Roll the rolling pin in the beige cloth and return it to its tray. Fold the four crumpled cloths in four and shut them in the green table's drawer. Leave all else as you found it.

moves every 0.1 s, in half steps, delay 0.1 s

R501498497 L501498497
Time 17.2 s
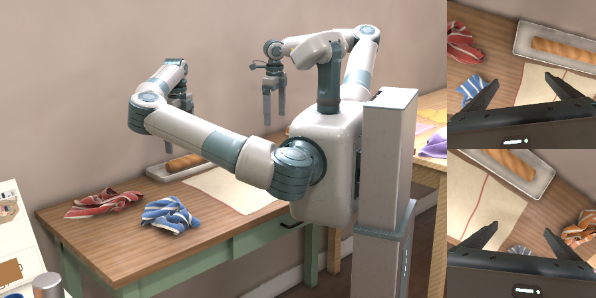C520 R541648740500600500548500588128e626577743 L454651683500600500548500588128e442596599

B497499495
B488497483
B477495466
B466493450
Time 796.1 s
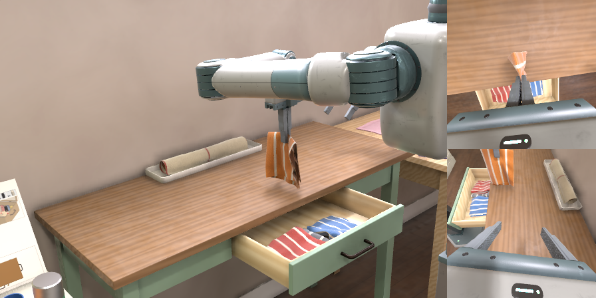C520 R599646739443574465453505588110e700580705 L543645666504600503578495563003e490574595

hold
R508494506501504496500e493490504 L519498494502500499500
R516488516503508491500 L539498491
R528480529503514482500 L572498487503500497500
R537476536503518478500 L594498486505500496500
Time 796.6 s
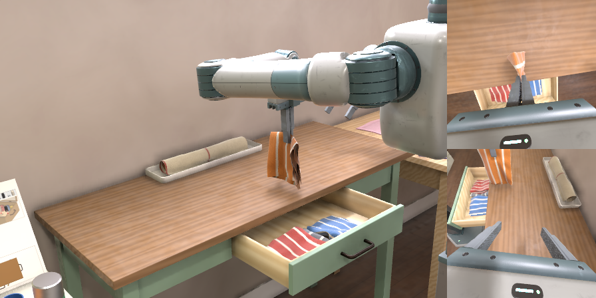C520 R601645740444576467455506589110e700579705 L547645666504600504577494563003e490574596

R541474541504520473500 L611500487504500494500
R541474541505522471500 L616502489504500494500
R538474538505522471500 L617502491504500492500
R535474535505524471500 L616502494506500492500e554514548
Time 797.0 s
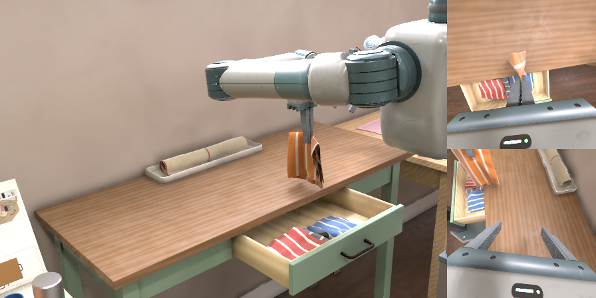C520 R607642747452584474467510594110e701574705 L564645665507600506577491563003e496576602

R533476529503522472500 L616502496
R529476524504522473500 L617504497506500494500
R526478521505524475500 L623504502506500494500
R525480517503526478500 L627506509506500492500
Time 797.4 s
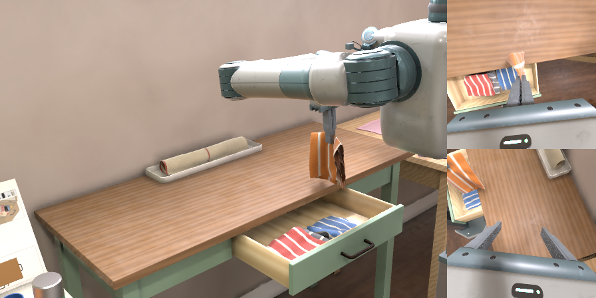C520 R612638752463591481480512597110e700570706 L583646665510599509577487562003e505578610

R521478514504528480500 L637508514508500491500
R519478513505528482500e491476505 L643510518508500491500
R518480511505530482500 L642514521508500491500e599524552
R518482509503530482500 L633516522507500489500e597526544
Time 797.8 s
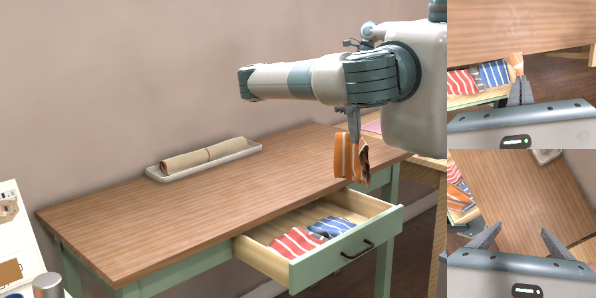C520 R616636756471595489497511599110e700566706 L604648667514598512576482562003e518582618

R515484506503530482500 L612518520507500489500e578524531
R510488505503528482500 L587524514510500491500
R505492503502520487500 L551538507
R502494499501512491500 L523552501504500494500
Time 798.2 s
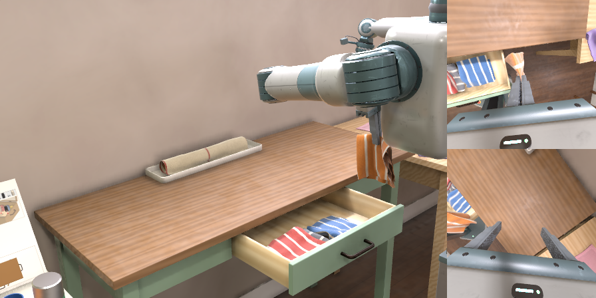C520 R618634757479598494514509599110e699563707 L622651671518597515575476561003e532586625

R501496497501506496500 L503572495
L492586490501500497500
L487580485
L482564485
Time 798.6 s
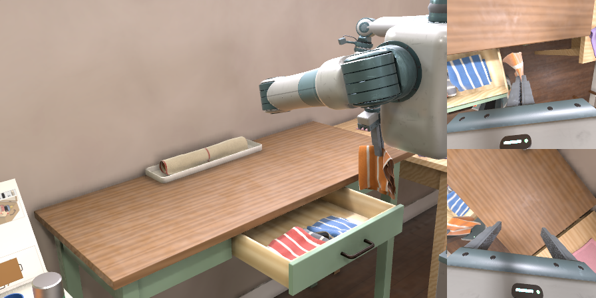C520 R618633758481598495519508598110e698562707 L623663671520597516575474561003e533593623

L487536485502500499500
hold
L498504494
hold
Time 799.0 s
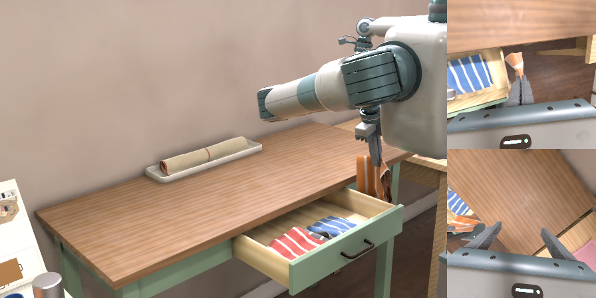C520 R618633757481598495519508598110e698562707 L621670669521596517575473561003e531599620

hold
hold
hold
hold
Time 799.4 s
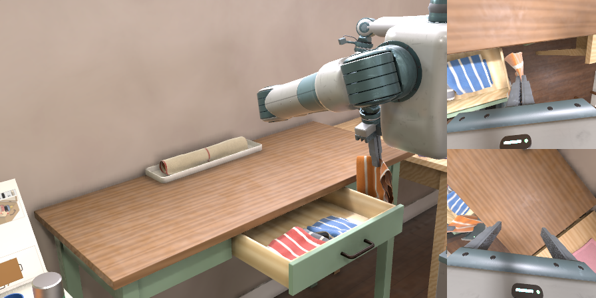C520 R619633758481598495519508598110e698562707 L621670669520596517575473561003e531599620

hold
L482502483501500497500
R501496497502500499500 L465508469503500495500e456506476
L448512456504500494500
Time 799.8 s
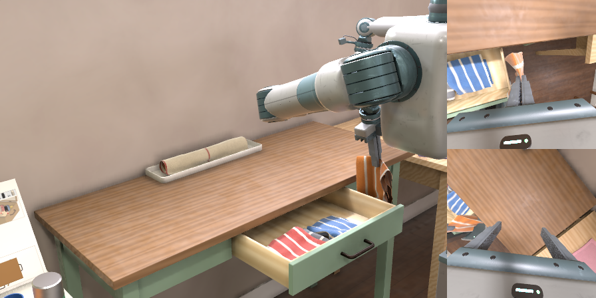C520 R619633758481598495519508598110e698562707 L620670668521596517575473561003e531599620

R501496496 L441514450504500494500
L441518450504500492500
L447522454506500492500
L455532460509500489500
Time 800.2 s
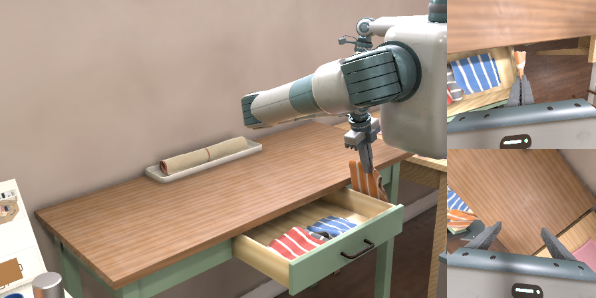C520 R619633757481598496519508598110e698562707 L611673661524595520574469560003e520601613

L462538466512500486500
L465546469513500483500
L467550469515500480500e443548418
L465550469515500480500e446548412
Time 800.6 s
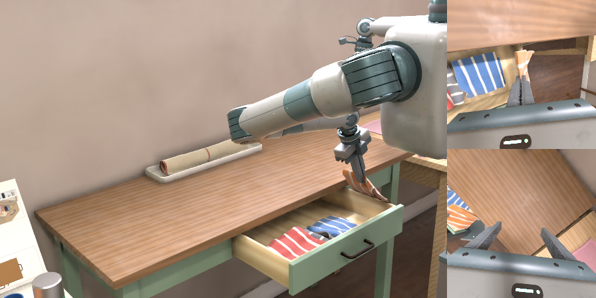C520 R619633758481598496519508598110e698562707 L605679656531591526571460558003e510608602

L465550469517500480500e449546409
L465546469517500480500
L464544468517500480500
L462540466517500480500
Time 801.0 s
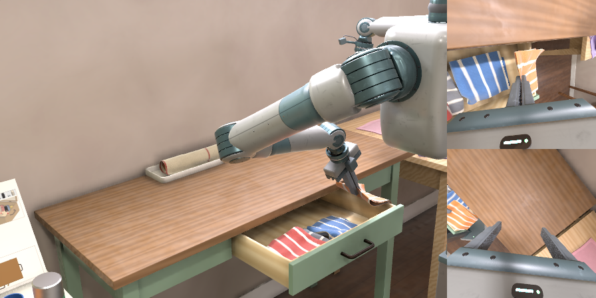C520 R619633758481598496519508598110e698562707 L599687652541585533566447554003e501616587

L460538462517500480500
L458536463515500482500
L456534462514500485500
L454534462513500487500
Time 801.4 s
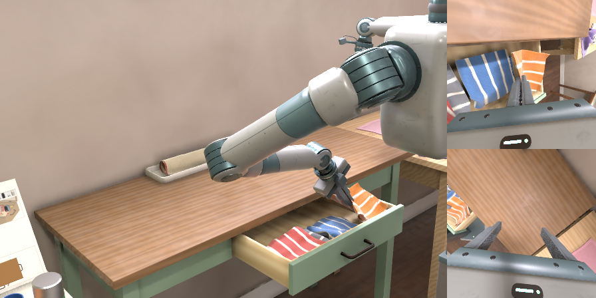C520 R619633757481598496519508598110e698562707 L593694646550577540560436549003e494622571

L453534461509500489500
L453532461508500491500e471490444
L453530459506500492500
L453530459
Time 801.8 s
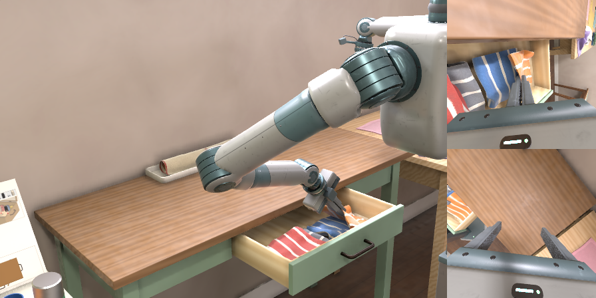C520 R619633758481598496519508598110e698562707 L586699640554572544556430545003e490623558

L451530459
L457526464
L465520471
L479512480
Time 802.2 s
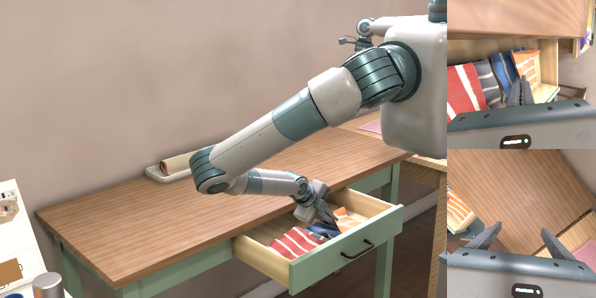C520 R619633758481598496519508598110e698562707 L578704634555570545554429544003e486620551

hold
hold
hold
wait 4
L499496498500500500510
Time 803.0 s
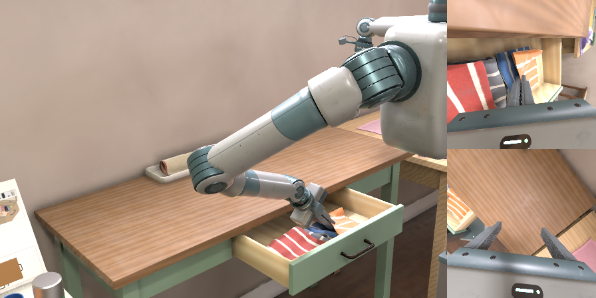C520 R619633758481598496519508598110e698562707 L576706633555570545555429544003e485619549

L499496496500500500519
L499494496
L496494493
L490488489
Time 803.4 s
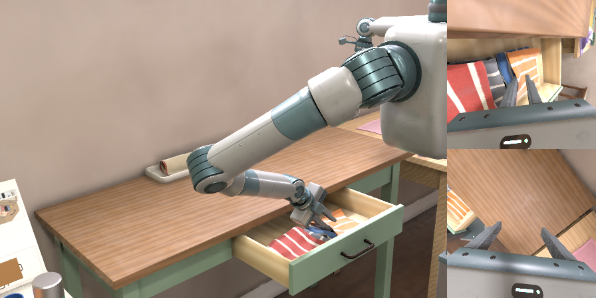C520 R619633758481598496519508598110e698562707 L576705632555570545555429545022e485619549

L484484484500500500503
L477474476
L472468473
L472462473
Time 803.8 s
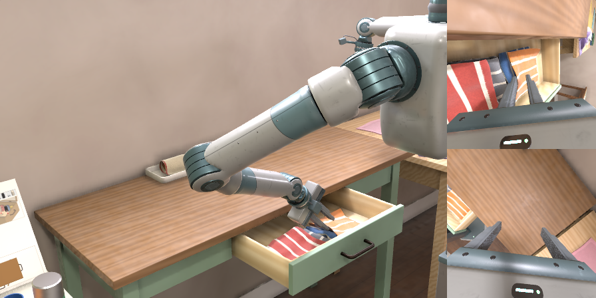C520 R619633758481598496519508598110e698562707 L573702630555571545555429545025e483617547

L474458479499500503500
L479458488492500509500
L484458495485500518500e485460532
L487454500481502525500e489454556
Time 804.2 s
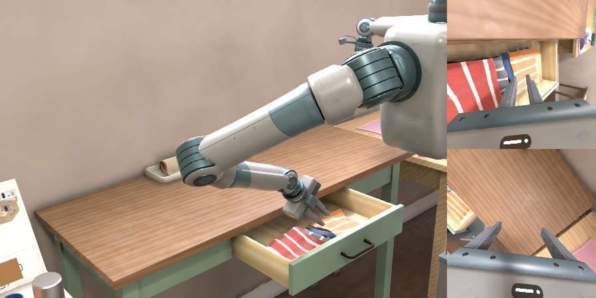C520 R619633757481598496519508598110e698562707 L569696627553573543556431546025e479611544

L489452504478502528503e493450574
L490446508476500531500e499446587
L491442511476500531500
L494436515476500531500
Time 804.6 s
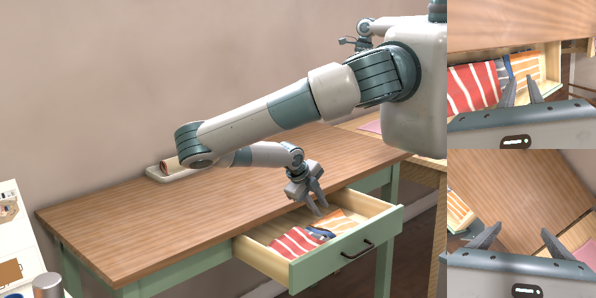C520 R619633758481598496519508598110e698562707 L567689628541585533566447553028e477604553

L495432518475500531500
L499428523475500531500
L503422528475500531500
L507418535476500531500e548408634
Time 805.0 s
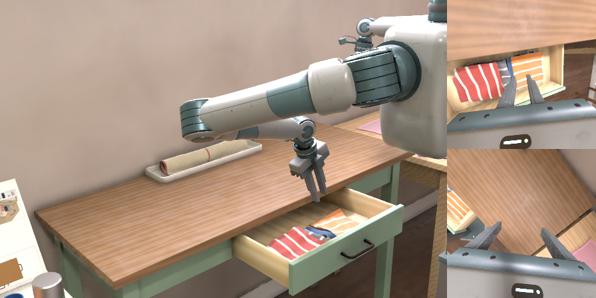C520 R619633758481598496519508598110e698562707 L567678632526594521573467560028e480594570

L508420537478500528500
L507440527483500520500
L505464515
hold
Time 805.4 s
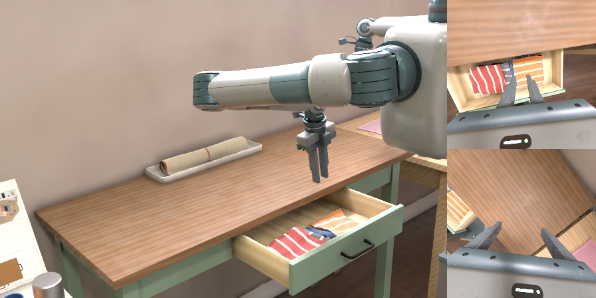C520 R619633758481598496519508598110e698562707 L568666638512599510577485562028e487580590

L499496498
hold
hold
hold
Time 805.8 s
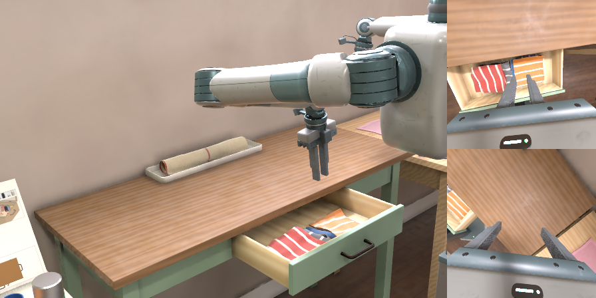C520 R619633757481598496519507598110e698562707 L568666638511599509577486563028e488579592

hold
L501500497
L501500497
hold
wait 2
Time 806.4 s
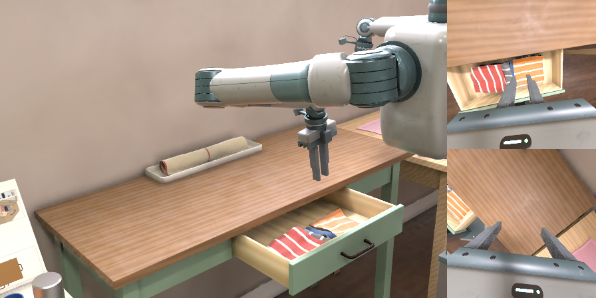C520 R619633758481598496519508598110e698562707 L568666638511599509577486563028e488579592

R493498479500498500497 L485496486501508502500
R486500456502494499492 L468492473503514501503
R478504425502488499500 L440488452505526503500
R470506401504484499495 L421484440507532502500e438466413
R465508387504480499500 L410484431509538501500e434464395
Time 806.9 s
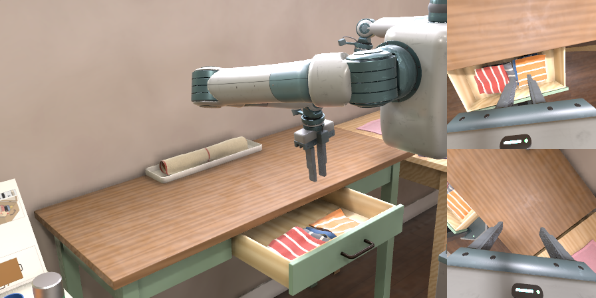C520 R617634753482598496516507598102e700562707 L564665635511599509581486557031e485578588

R461510380502480499495 L409484427509540501504e439460390
R461512382502480499500 L411486428507542502500
R459514383501480497495 L414486431507542502500
R460514385501478497500 L419486434507540502500
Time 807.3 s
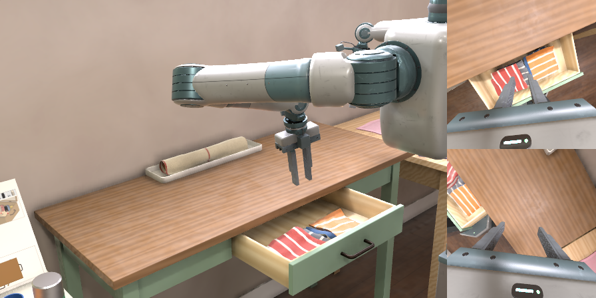C520 R611635735483598496506505600092e702563706 L550663624512599512591484538035e475571570

R458514383501478497495e472500511 L424488434507540502504
R456514384502478499500 L429490437507540502500
R454516385502480499496 L433492438509542501500
R454516385501480497500 L440496440509540501500e484478400
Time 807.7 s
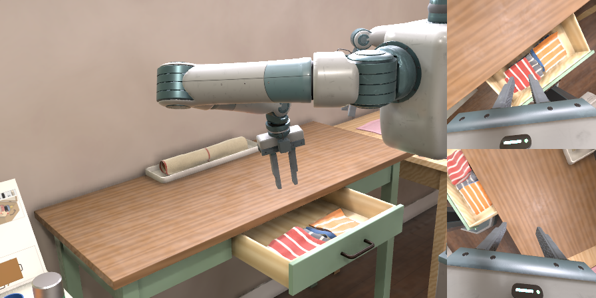C520 R605638717485599496494503600082e699563707 L537661614514598513597484516039e468567551

R454518387501480497496 L446496444509536501500
R452518387501480497500 L450498445509532501500
R451520388501482497497 L453498448509530501500
R448520387501482497500 L456500449509528501500
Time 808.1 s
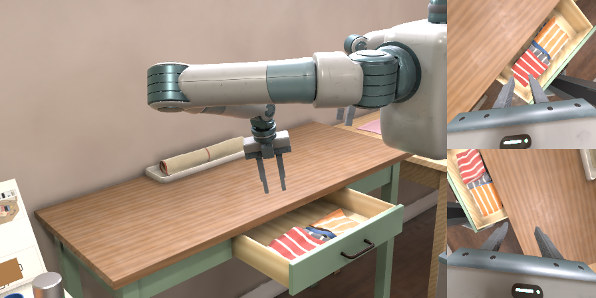C520 R597641699486599496483502598074e691564709 L528660605517598514599484494039e466564534

R448520387501482497496 L456500449509528501500
R448520387501482497500e397510513 L459502450509528503500
R448520387501482497497 L459500452509528503500
R448522387501482497500 L462500454509528501500
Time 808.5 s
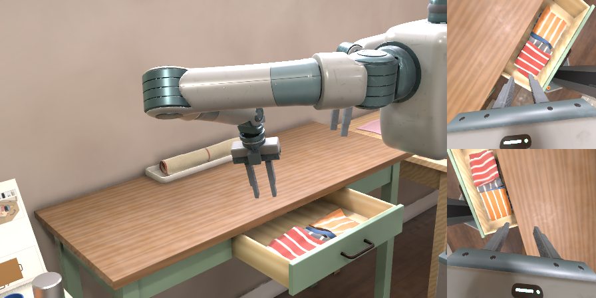C520 R589645681488599496473501596067e676567712 L520661597518597517596485478039e466563519

R449524388499482498496 L464502455509528501500
R449526390499482498500 L465502457511528501500
R449528390501480497497 L469502457511528501500
R449528390501480497500 L470502459509528501500
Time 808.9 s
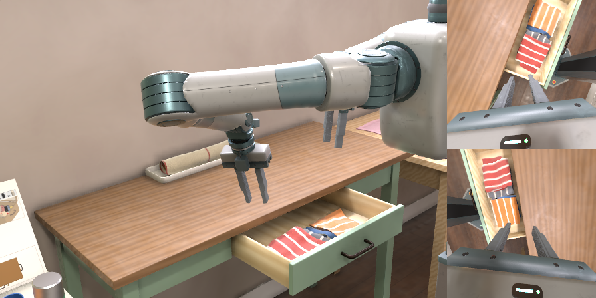C520 R580649663490599495464501593060e657570712 L514661590521596519592488462039e468563506

R450530392502482499497 L472502461509528501500
R451532394502482499500e377530467 L476504464509526501500e515514444
R452534398502482499496 L478504465511526501500e519510448
R454536399501482497500 L481504468509528501500e516510453
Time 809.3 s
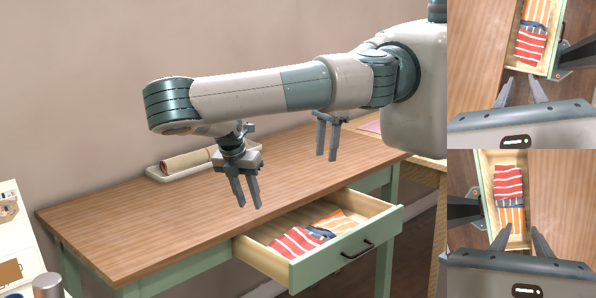C520 R572654645492600495454500589054e637575708 L509662583523595521585491448039e471564495

R455538401501482497500 L484502470511526501508e516504459
R456540405501486497500 L487504473511524501500
R457544407501488497496 L489506474510518499510
R457552409501492497500 L491508473510514497500
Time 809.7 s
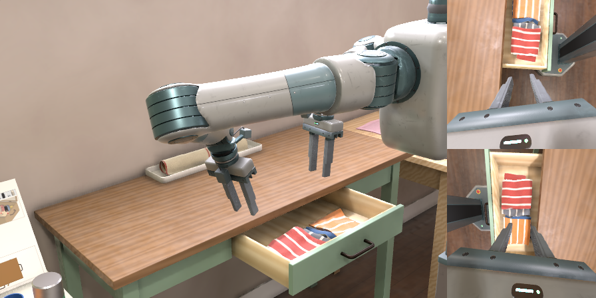C520 R564660629495600496445500584050e618580699 L506663578526594522576494435047e474565487

R458558411501492497500 L494512475510512497508
R461566414503494497500 L496516474510510497500
R460572416504494499496 L500518475510510497507
R462578418504494499500 L502520474509510495500
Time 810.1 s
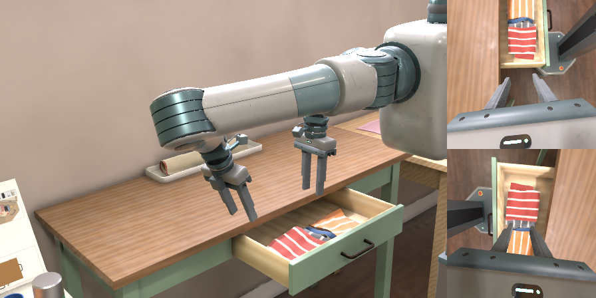C520 R557669615497600497442501581046e603589688 L504665574530592525571497429062e477566481

R462584418502494499500 L505522477509510495508
R463586419502494499500 L506524479510510497500
R464588423503494497500e449556414 L508526480510510497503
R470576434e455546422 L509522482508510498500
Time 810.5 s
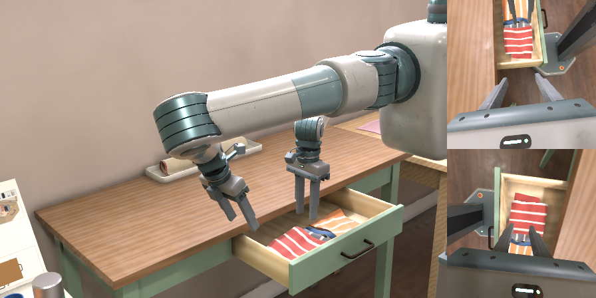C520 R551683602499600498439500579042e593599675 L504669570534590528567499425077e479567477

R477560449502496499497 L508518487506508498500
R488536468
R495518485
hold
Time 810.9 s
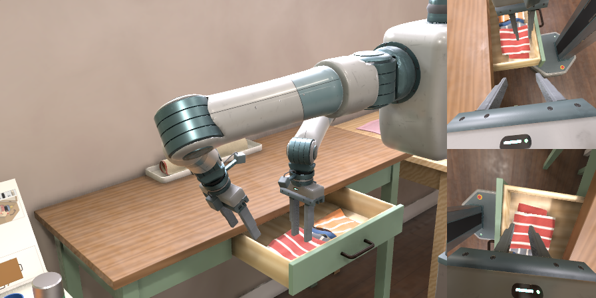C520 R546694592500600500437500578039e587606664 L505672568536588530563501422080e480568475

hold
hold
hold
hold
hold
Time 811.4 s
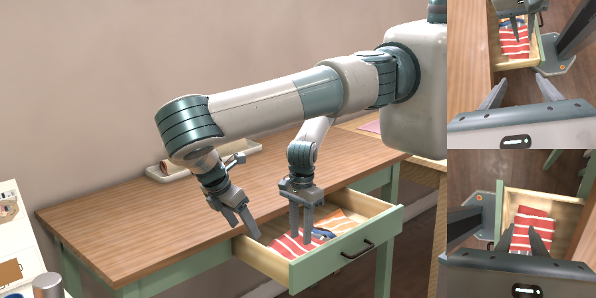C520 R546695592500600500437500578039e587606663 L505672568536588530563501422080e480568475

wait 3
R505498503 L504498501
R506498504 L504496501
hold
hold
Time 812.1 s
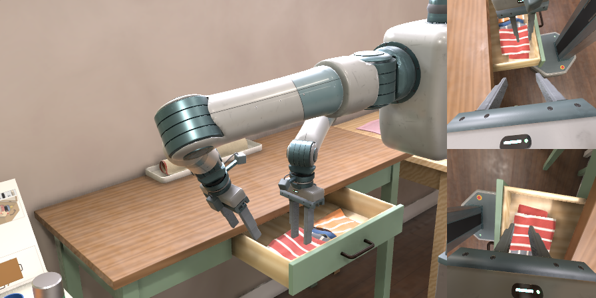C520 R546695592500600500437500578039e587606664 L506672568536588530563501422080e480568476

hold
hold
R499512498
R497528499
R495548497
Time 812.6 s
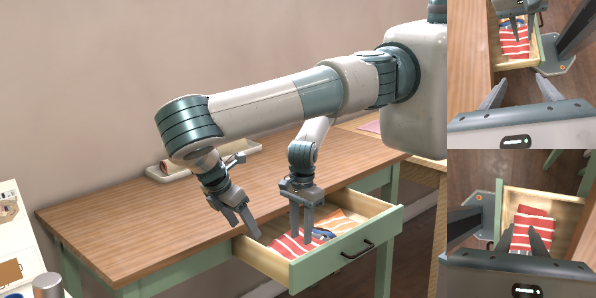C520 R546696592500600500437500578039e587606664 L506672568536588530563501422080e480568475

R493558498
R494560500502500499500
R496558499
R499550498
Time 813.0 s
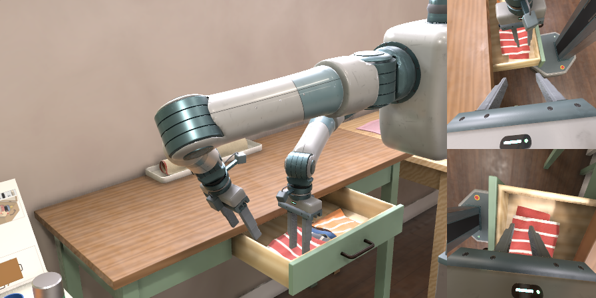C520 R544705592500600500437500578039e588611661 L506672568536588530563501422080e480568475

R502542499
R502530499
R501520502 L504498501
R502510499
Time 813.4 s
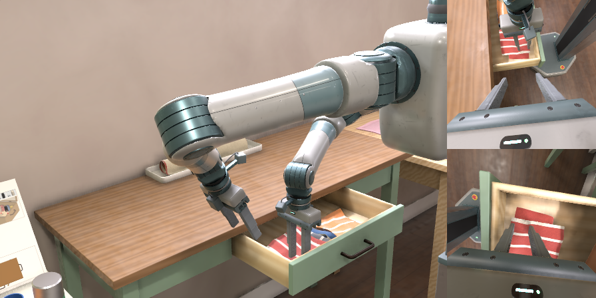C520 R544712592500600500437500578039e589615658 L506672568536588530563501422080e480568475

hold
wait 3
R502500499
R502502499
hold
